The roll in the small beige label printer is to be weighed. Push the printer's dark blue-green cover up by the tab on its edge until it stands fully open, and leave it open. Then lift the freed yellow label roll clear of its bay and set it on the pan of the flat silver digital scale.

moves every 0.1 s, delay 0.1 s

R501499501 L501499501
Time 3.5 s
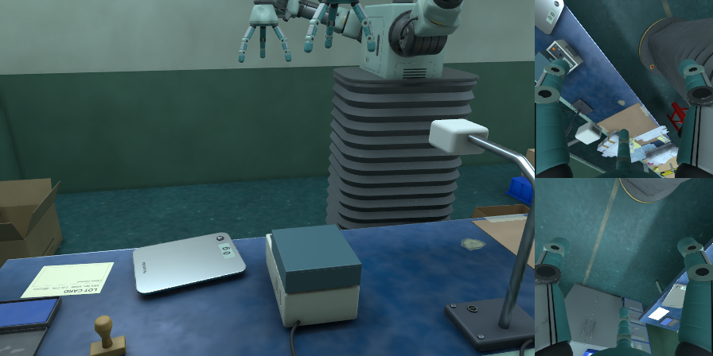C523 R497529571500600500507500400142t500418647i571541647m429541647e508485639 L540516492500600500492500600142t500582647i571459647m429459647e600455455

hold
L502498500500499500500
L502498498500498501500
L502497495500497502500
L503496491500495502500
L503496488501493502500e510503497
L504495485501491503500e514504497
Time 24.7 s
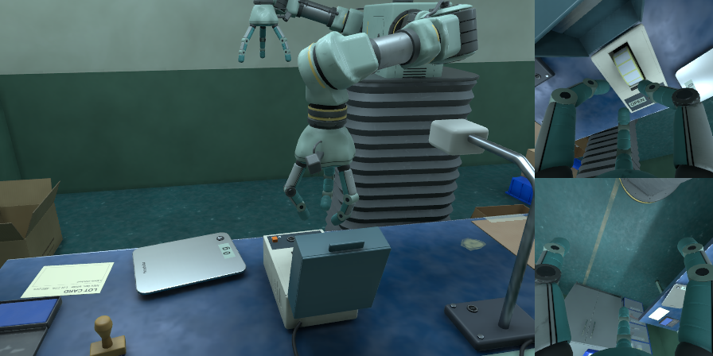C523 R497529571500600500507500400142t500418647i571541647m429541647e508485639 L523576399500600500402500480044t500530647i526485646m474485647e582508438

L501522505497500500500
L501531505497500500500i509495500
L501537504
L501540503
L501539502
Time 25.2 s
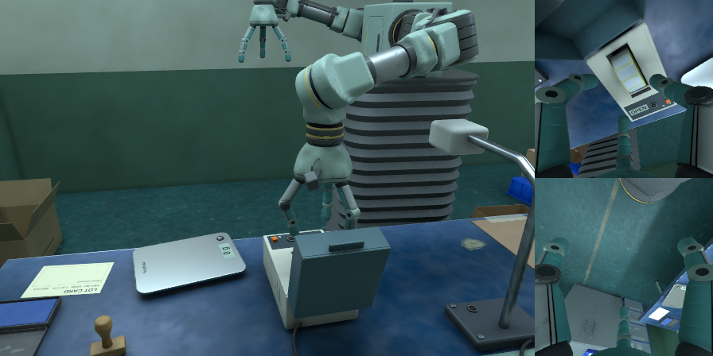C523 R497529571500600500507500400142t500418647i571541647m429541647e508485639 L523586400500600497402500480077t500546647i540477647m460477647e582511438

L501536502
L501528501
L502520501
L502511501
hold
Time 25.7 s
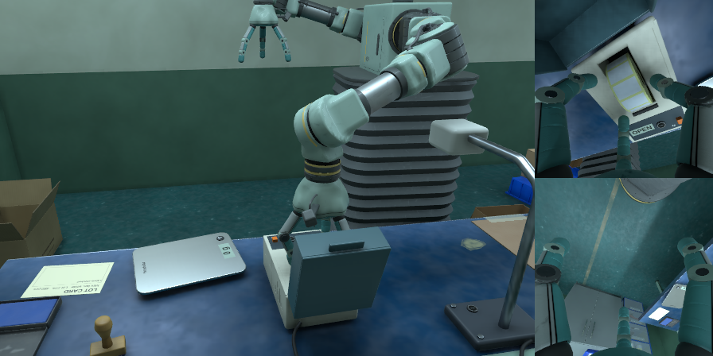C523 R497529571500600500507500400142t500418647i571541647m429541647e508485639 L523600400501600497402500480078t500547647i541476647m459476647e578516439

L501500502
hold
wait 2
Lt500490500i492505500m508505500
Lt500487500i489506502m511506502
Lt500489500i489506502m511506502
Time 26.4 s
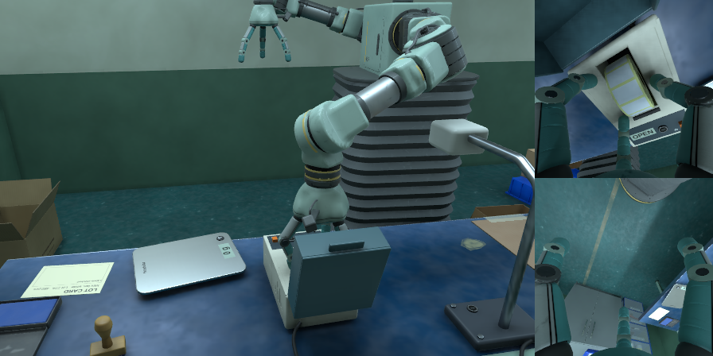C523 R497529571500600500507500400142t500418647i571541647m429541647e508485639 L523602400500600497402500480075t500545647i540477647m460477647e578517439

Li489506501m511506501
Lt500497500i487508499m513508499
Lt500496499i487508498m513508498
Lt500494499i487509497m513509497
Lt500492498i487510496m513510496
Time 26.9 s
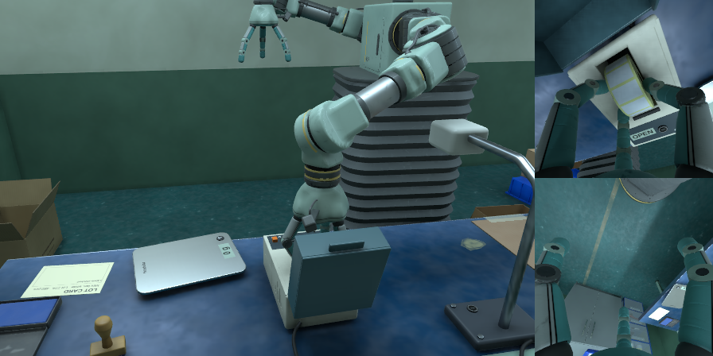C523 R497529571500600500507500400142t500418647i571541647m429541647e508485639 L523602400500600497402500480045t500536647i523485648m477486648e578517439

Lt500490497i487511495m513511495
Lt500487496i487512494m513513494
Lt500484495i486514493m513514493
Lt500481494i487515492m513515492
hold
hold
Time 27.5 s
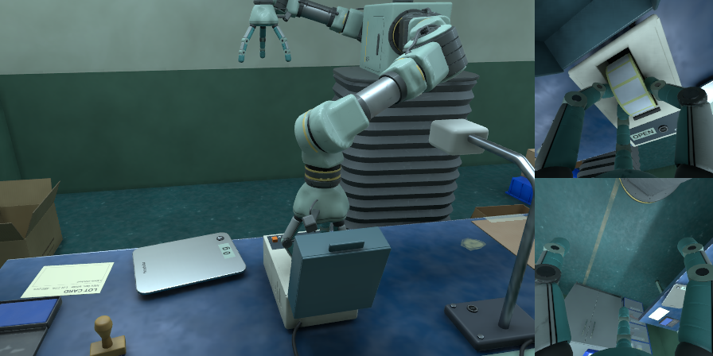C523 R497529571500600500507500400142t500418647i571541647m429541647e508485639 L523602400500600497402500480035t500538647i516490647m484489647e578517439

Lt500495499i501501499m500501499
Lt500491498i501502498m499502498
L501493502t500487498i501503498m499503498
L501486501t500484496i500506497m501506497
L502473501t500481495i499508497m502509497
L502462502t500480493i498511497m503513497
L502455502
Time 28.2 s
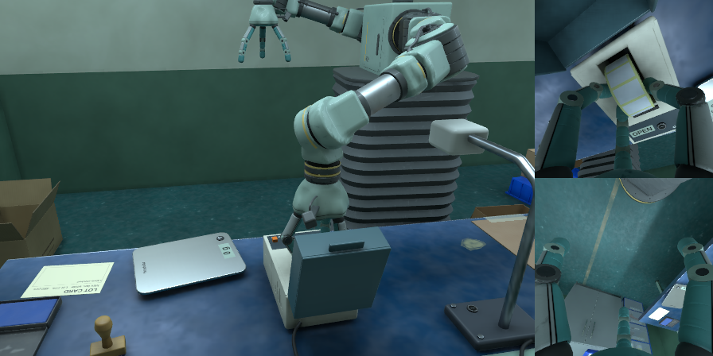C523 R497529571500600500507500400142t500418647i571541647m429541647e508485639 L523599400500600497402500480037t500536647i518487646m482487646e579516439

L502454502
L501461502t500498499i498504501m501504500
L501470501t500496499i497507501m502507500
L501482502t500494498i496510501m503510499
L501490502t500489497i496512499m504513498
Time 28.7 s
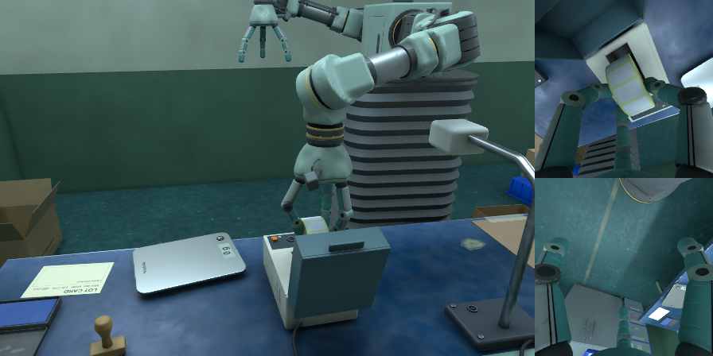C523 R497529571500600500507500400142t500418647i571541647m429541647e508485639 L523584400500600497402499480038t500538647i517488648m482488647e583511438

Lt500485496i496513497m505513496
Lt500480494i496512494m506512494
hold
hold
L498497503499502499500
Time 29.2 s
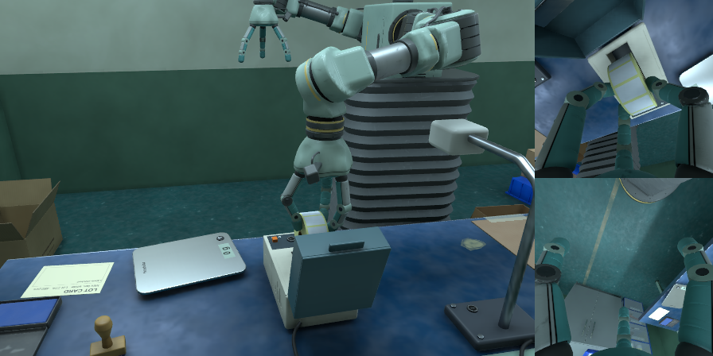C523 R497529571500600500507500400142t500418647i571541647m429541647e508485639 L523582400500600497402500480036t500539647i517491648m483491647e583510438

L495497504498505499500
L488496507496510498500
L483496509495514497500
L477495512493518496500e473494508
L473495513492521496500e471494509
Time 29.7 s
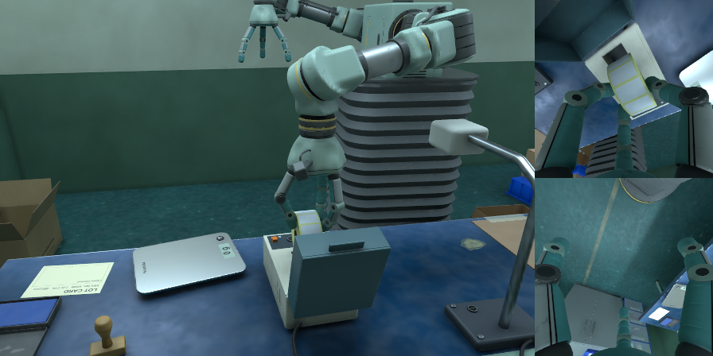C523 R497529571500600500507500400142t500418647i571541647m429541647e508485639 L520581401502600494401501488036t500539647i517491647m483491647e580510438

L471495515491522496500e470492510
L471496515491523495500e469496511
L471496516491523495500e470495512
L471496515491523495500e470499512
L471496515492523495500e471497514
